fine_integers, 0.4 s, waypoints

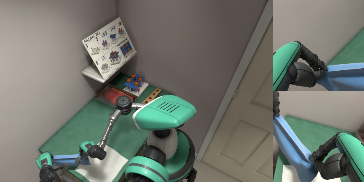R 457 157 161, 24 10 -97, 83 -54 15, 0, tips 14 44 121, 27 50 126, 6 60 122, -10 43 56, -22 42 51. L 620 254 160, 33 -34 -88, -73 50 -47, 0, tips 15 -42 123, 26 -48 125, 5 -55 122, -10 -43 56, -22 -42 51. Base. Camera -51 576 1273, 27 -66 -70, -92 -39 1
45734,15667,16130,26996,14914,4075,0,1404,4442,12110,2695,5030,12574,625,5979,12232,-1002,4313,5593,-2175,4163,5104,62031,25374,15985,-13309,25907,-7021,0,1482,-4164,12344,2579,-4821,12505,535,-5479,12223,-1025,-4317,5588,-2189,-4161,5085,0,0,0

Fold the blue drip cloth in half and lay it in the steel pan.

45536,15541,16070,27007,15067,3942,0,1842,6250,11171,1817,3252,11742,595,5556,12061,-994,4276,5581,-2140,4161,5104,62268,25484,16126,-13318,25821,-7004,0,1833,-6707,11102,1840,-3352,11785,525,-4856,11927,-1064,-4278,5529,-2131,-4119,5120,250,-4634,-1209
